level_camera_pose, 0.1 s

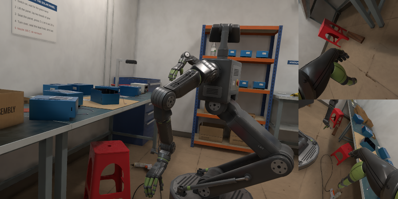R 228 49 1773, 0 100 -1, -68 0 -73, 96, tips 15 -12 123, 21 106 124, 4 106 125, -13 107 122, -28 104 102. L 69 571 1021, 17 97 -16, 75 -2 66, 75, tips 15 -2 124, 21 -92 126, 4 -92 125, -12 -93 122, -27 -93 108. Base. Camera 965, 1 12 99, 100 -7 0
R557512693500600499432500427096t500500500i500500500m500500500r500500500l500500500 L517643505517597484575498566075t500500500i500500500m500500500r500500500l500500500 B500500500

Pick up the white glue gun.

R557512693501600499432500427096 L522654504520596481568500573075i500501500
